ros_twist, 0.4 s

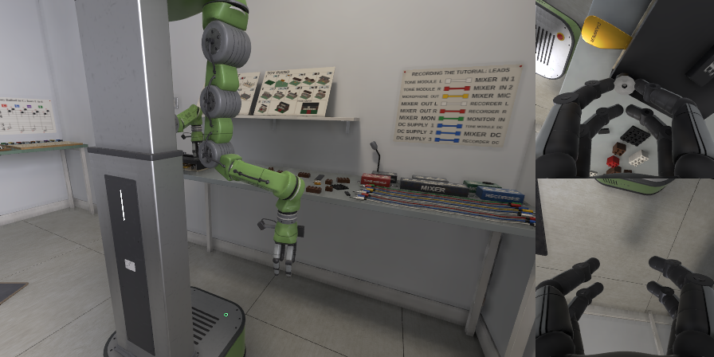R 36 -435 660, 0 0 -100, 98 22 0, 60, tips 18 -38 147, 18 38 147, -18 38 147, -18 -38 147. L 514 307 867, 3 -6 -100, 86 51 0, 21, tips 19 18 146, 18 -19 147, -18 -9 144, -18 10 144. Base. Camera -608 -677 1107, 87 42 -24, 44 -90 2

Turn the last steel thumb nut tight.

right_twist: {linear: {x: 0.000, y: 0.000, z: 0.000}, angular: {x: 0.00, y: 0.00, z: 0.00}}
right_gripper: {position: 0.060}
right_thumb: {thumb_x: 0.000, thumb_y: 0.000, thumb_z: 0.000}
right_index: {index_x: 0.000, index_y: 0.000, index_z: 0.000}
right_middle: {middle_x: 0.000, middle_y: 0.000, middle_z: 0.000}
right_ring: {ring_x: 0.000, ring_y: 0.000, ring_z: 0.000}
left_twist: {linear: {x: -0.037, y: -0.005, z: 0.000}, angular: {x: -0.03, y: 0.00, z: -2.07}}
left_gripper: {position: 0.006}
left_thumb: {thumb_x: 0.000, thumb_y: -0.015, thumb_z: -0.005}
left_index: {index_x: 0.000, index_y: 0.023, index_z: -0.010}
left_middle: {middle_x: 0.000, middle_y: 0.023, middle_z: -0.010}
left_ring: {ring_x: 0.000, ring_y: -0.024, ring_z: -0.010}
cmd_vel: {linear: {x: 0.000, y: 0.000}, angular: {z: 0.000}}
